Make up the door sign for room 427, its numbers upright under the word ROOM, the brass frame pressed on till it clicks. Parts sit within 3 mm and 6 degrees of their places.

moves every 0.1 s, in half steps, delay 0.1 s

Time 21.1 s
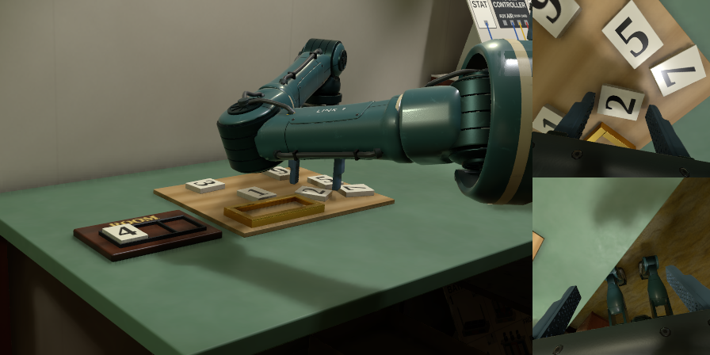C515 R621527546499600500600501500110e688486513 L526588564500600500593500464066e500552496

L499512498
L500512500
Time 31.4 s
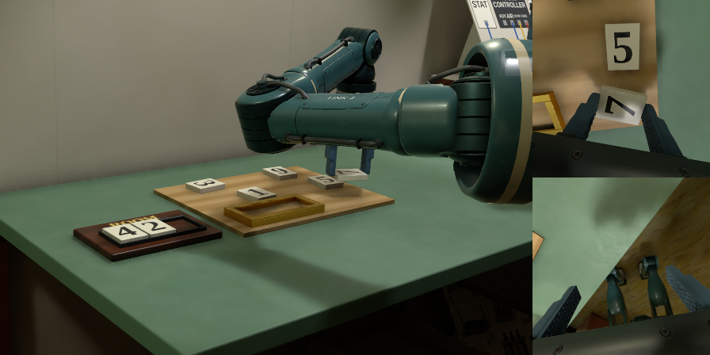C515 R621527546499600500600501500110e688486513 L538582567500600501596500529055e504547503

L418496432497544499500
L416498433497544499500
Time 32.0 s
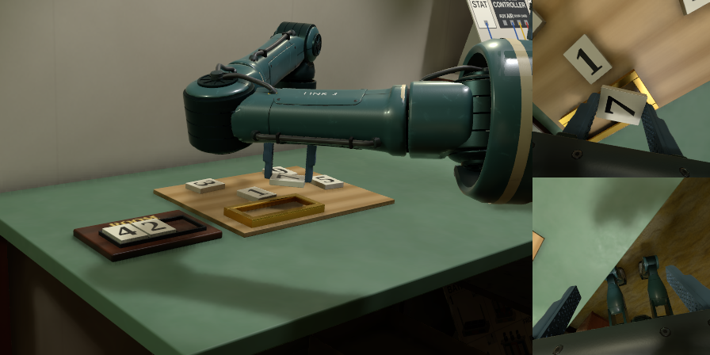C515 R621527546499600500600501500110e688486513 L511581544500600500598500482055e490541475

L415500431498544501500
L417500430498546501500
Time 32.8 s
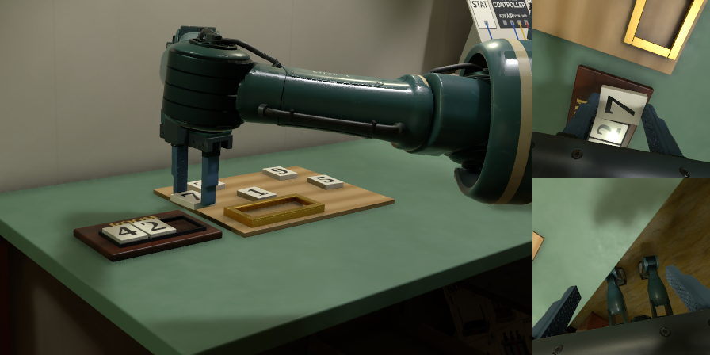C515 R621527546499600500600501500110e688486513 L477582515500600500568500427055e489528442

L493520495
hold
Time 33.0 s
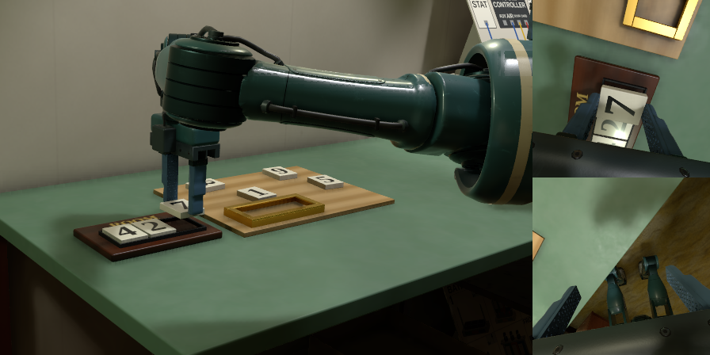C515 R621527546499600500600501500110e688486513 L474585513500600500564500423055e489527440

hold
hold
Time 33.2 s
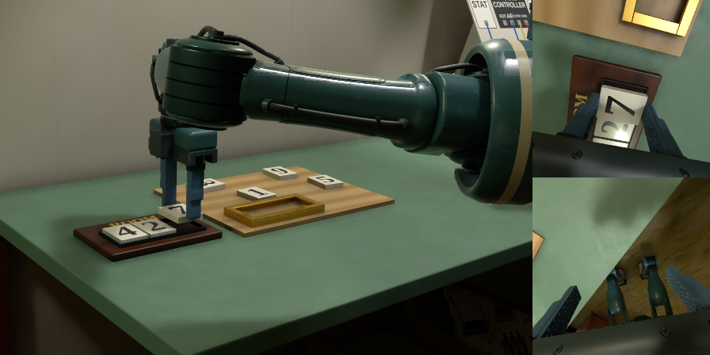C515 R621527546499600500600501500110e688486513 L474586513500600500564500423055e489527440

hold
L503506501
L502512499
L500514500
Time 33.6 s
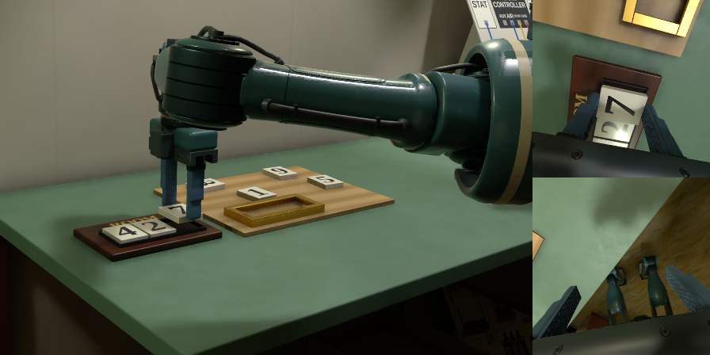C515 R621527546499600500600501500110e688486513 L474586513500600500564500423055e489527440

L500512500
L500510500
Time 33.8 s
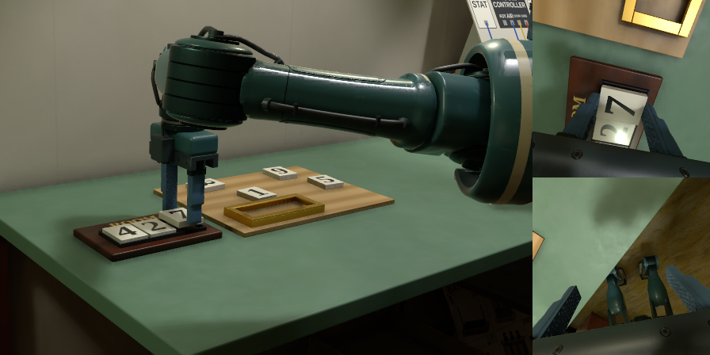C515 R621527546499600500600501500110e688486513 L474588513500600500564500423055e489527440

L500510500
hold
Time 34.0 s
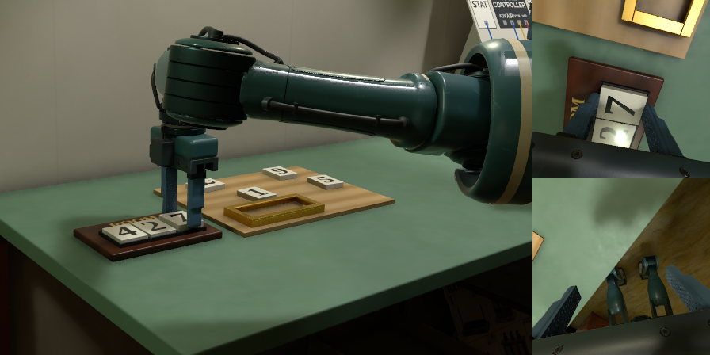C515 R621527546499600500600501500110e688486513 L474589513500600500564500423055e489527440

hold
hold
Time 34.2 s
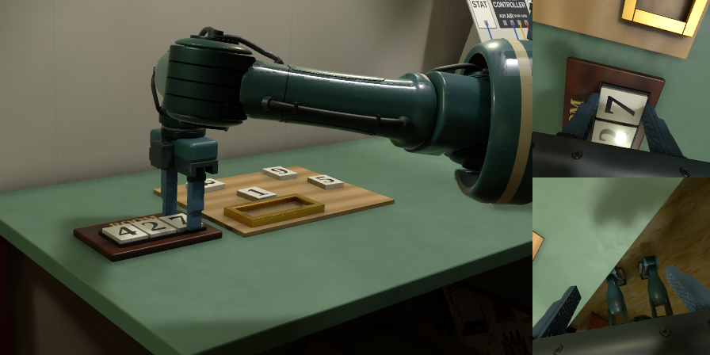C515 R621527546499600500600501500110e688486513 L474590513500600500564500423055e489527440

L500500500500502500511
hold
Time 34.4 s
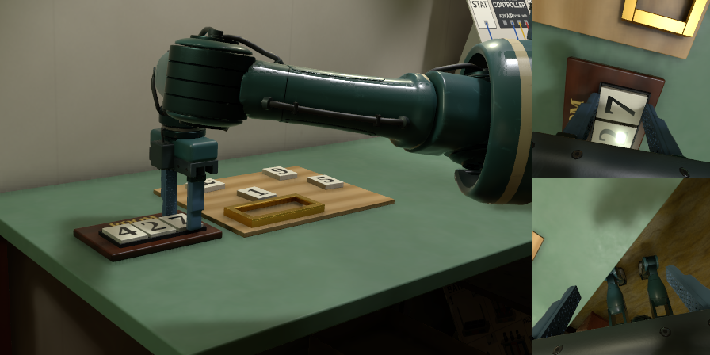C515 R621527546499600500600501500110e688486513 L474590513500600500564500423055e489527440

hold
hold
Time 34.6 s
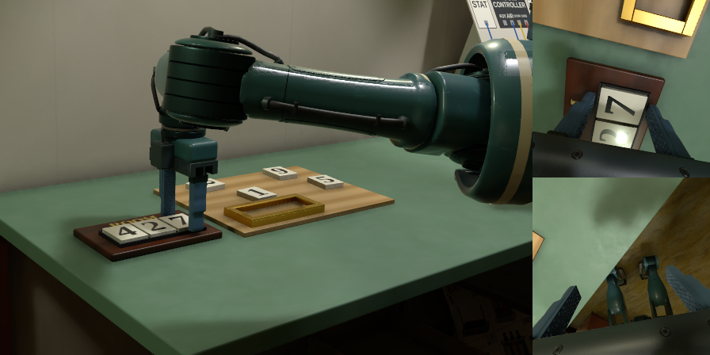C515 R621527546499600500600501500110e688486513 L474590513500600500563500422066e489527440

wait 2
L500480500500498500516
L504460503
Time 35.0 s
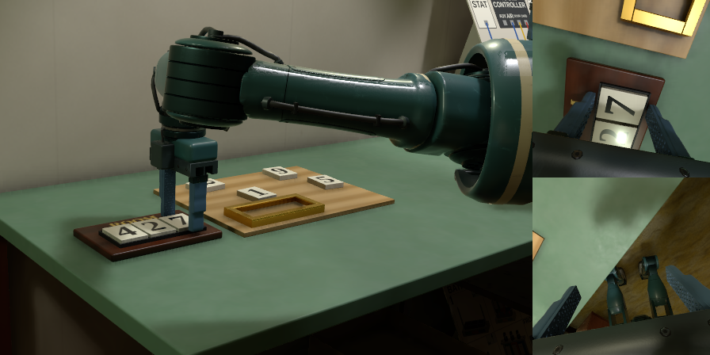C515 R621527546499600500600501500110e688486513 L474590513500600500563500422066e489527440

L528454519500500500500
L555464537
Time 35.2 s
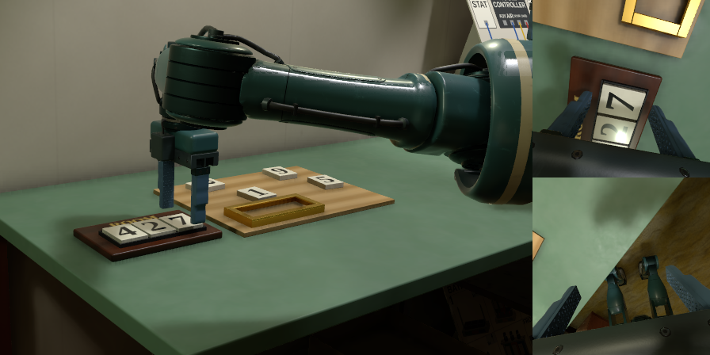C515 R621527546499600500600501500110e688486513 L475586513500600500564500423078e489527440

L573478550
L581490557
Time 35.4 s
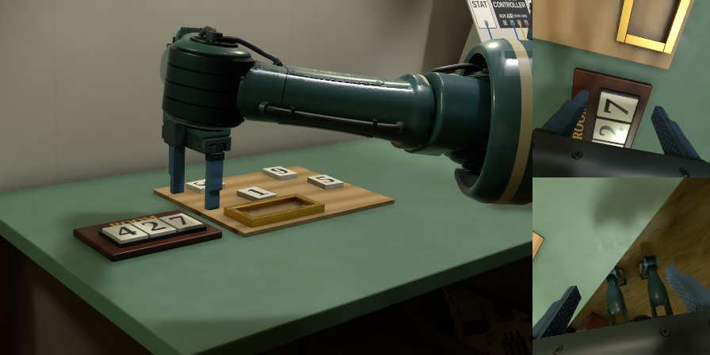C515 R621527546499600500600501500110e688486513 L480581517500600500563500423082e488528443

L587498561
L587502559
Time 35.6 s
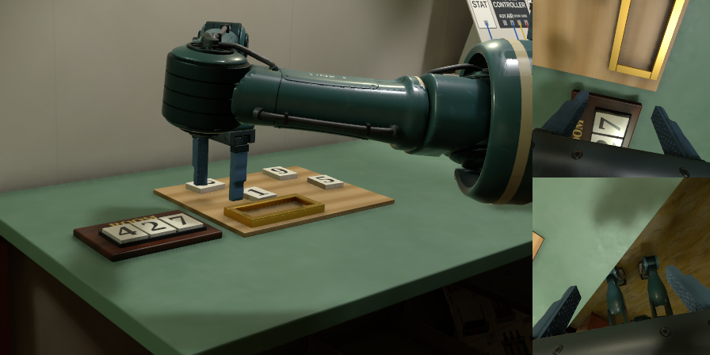C515 R621527546500600500600500500110e688486513 L489580523500600500563500423082e487531449

L579506554
L569510548
